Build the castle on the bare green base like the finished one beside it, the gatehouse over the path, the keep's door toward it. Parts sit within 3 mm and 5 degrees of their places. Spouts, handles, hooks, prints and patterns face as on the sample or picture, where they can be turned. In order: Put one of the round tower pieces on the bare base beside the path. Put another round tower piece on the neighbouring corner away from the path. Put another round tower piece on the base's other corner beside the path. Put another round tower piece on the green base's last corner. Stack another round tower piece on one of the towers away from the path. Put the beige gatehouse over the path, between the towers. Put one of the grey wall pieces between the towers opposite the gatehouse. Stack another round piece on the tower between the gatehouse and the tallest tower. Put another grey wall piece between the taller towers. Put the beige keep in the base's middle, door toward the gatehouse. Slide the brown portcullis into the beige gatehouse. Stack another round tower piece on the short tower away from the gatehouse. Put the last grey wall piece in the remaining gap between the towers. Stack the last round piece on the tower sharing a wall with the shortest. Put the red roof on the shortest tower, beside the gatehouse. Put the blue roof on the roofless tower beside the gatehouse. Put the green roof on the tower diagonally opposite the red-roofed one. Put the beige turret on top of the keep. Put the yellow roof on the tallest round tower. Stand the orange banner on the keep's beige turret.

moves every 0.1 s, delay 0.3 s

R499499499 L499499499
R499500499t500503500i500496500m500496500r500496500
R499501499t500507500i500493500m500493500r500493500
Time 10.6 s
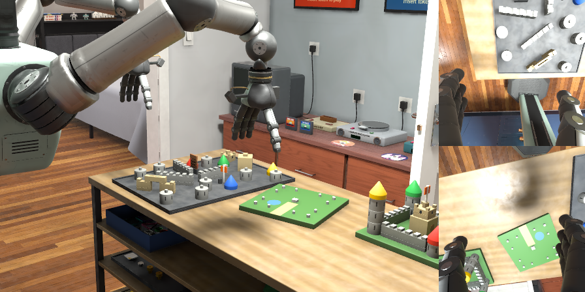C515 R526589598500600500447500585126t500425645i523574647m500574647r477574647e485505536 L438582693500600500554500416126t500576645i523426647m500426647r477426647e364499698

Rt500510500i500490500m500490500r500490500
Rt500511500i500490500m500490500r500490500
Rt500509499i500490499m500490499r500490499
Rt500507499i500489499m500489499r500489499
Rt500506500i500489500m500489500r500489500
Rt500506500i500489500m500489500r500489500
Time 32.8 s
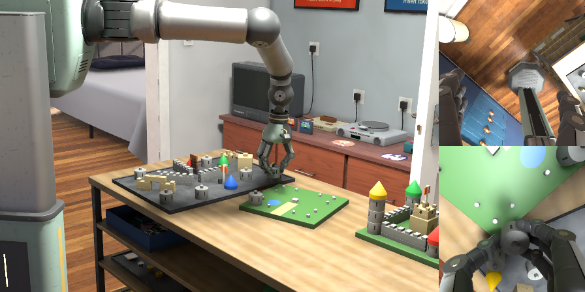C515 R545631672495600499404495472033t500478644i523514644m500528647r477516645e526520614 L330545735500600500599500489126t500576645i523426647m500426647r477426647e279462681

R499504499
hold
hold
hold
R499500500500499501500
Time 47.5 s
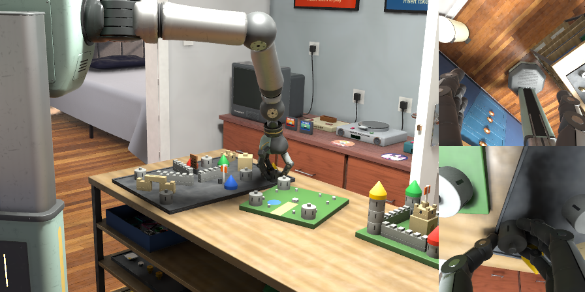C515 R549643695510597520412499547038t500472646i523515647m500527647r477515647e525523625 L330546735500600500599500489126t500576645i523426647m500426647r477426647e279462681

Rr500490497
Rt500519493m500487497
Ri500491496r500490496
hold
hold
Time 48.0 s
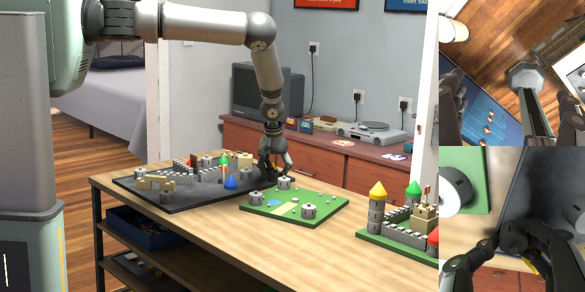C515 R549643695510597520412499547034t500476645i523515646m500527647r477514647e525523625 L330545735500600500599500489126t500576645i523426647m500426647r477426647e279462681

R499493499
R499486498
R502479495
R506474490500501500500
R515476480500503500500
R524481470500506501500
R531487462501507501500
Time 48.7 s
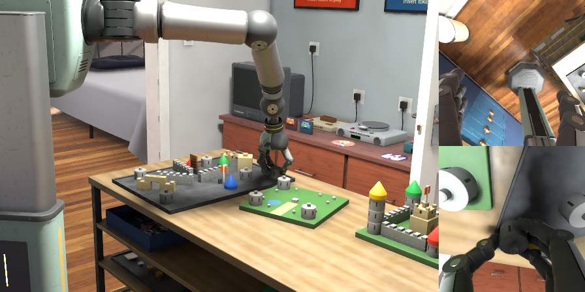C515 R549638694510597520412499547034t500476645i523515646m500527647r477514647e526522622 L330546735500600500599500489126t500576645i523426647m500426647r477426647e279462681

R534492458501507501500
R534497457501508501500
R535499456501508501500e498503480
R534500457501508501500
R533500458501508501500
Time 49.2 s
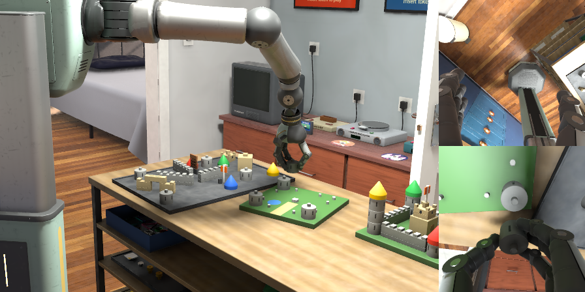C515 R562629678510597520417497555034t500476645i523515646m500527647r477514647e526520606 L330545734500600500599500489126t500576645i523426647m500426647r477426647e279462681

R531502461500507501500
R527505465500506500500
R521510474501505500500
R514513481501504500500
R507511490
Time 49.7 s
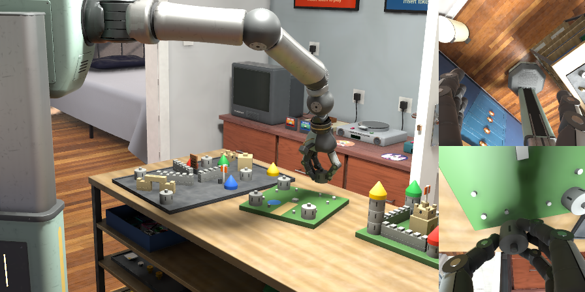C515 R581630655511597520426494567034t500476645i523515646m500527647r477514647e525520597 L330545734500600500599500489126t500576645i523426647m500426647r477426647e279462681

R502508496
R499504498
R498500499
hold
hold
